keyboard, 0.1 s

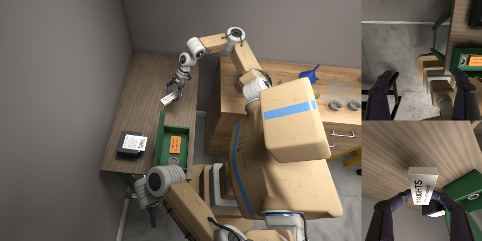R -26 890 652, -35 88 -31, 57 -6 -82, 37, tips 0 -27 146, 0 26 146. L -66 771 85, 0 100 0, 3 0 100, 126, tips 0 75 146, 0 -74 147. Base. Camera 1856, 3 87 49, 100 -3 0

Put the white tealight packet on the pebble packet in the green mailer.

R> d13 r2 s20 q4 x15
